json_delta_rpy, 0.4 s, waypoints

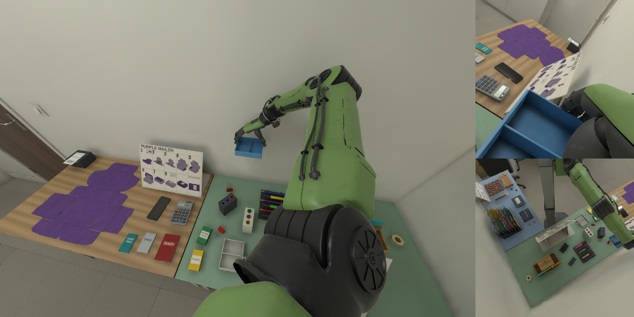R 452 -550 398, -3 5 -100, 86 51 0, 96, tips 16 -25 117, 22 116 118, 5 115 121, -12 115 118. Base. Head -49 46. Camera 103 -61 909, 46 -52 -72, -75 -66 0

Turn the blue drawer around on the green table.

{"arm": {"position": {"x": 1.0, "y": 0.2, "z": 4.8}, "rotation": {"roll": 0.1, "pitch": 0.0, "yaw": 0.0}, "thumb": {"thumb_x": -6.0, "thumb_y": 10.1, "thumb_z": 3.0}, "index": {"index_x": -0.5, "index_y": -17.9, "index_z": 5.9}, "middle": {"middle_x": 1.3, "middle_y": -13.9, "middle_z": 2.9}, "ring": {"ring_x": 0.7, "ring_y": -12.9, "ring_z": 4.0}}}
